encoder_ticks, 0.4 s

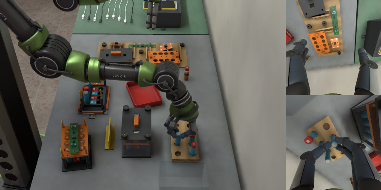R joints -3 25 65 -13 -56 -158, 672 -210 76, -7 2 -100, -96 26 7, 8, tips 0 -13 144, 12 11 146, -12 12 146. L joints 6 7 106 -40 -101 -113, 502 335 173, 0 0 -100, 9 100 0, 126, tips 0 75 145, 12 -74 147, -12 -74 147. Torso joints 783. Base. Camera 705 -1015 1004, -14 71 -69, 98 19 0
2018,2336,2786,1906,1411,245,8,0,-13,144,12,11,146,-12,12,146,2117,2131,3253,1594,901,761,126,0,75,145,12,-74,147,-12,-74,147,783,0,0,2048

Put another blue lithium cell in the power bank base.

2018,2332,2828,1911,1373,235,0,0,-2,140,12,3,142,-12,3,142,2117,2130,3253,1594,902,761,126,0,75,145,12,-74,147,-12,-74,147,783,0,0,2048
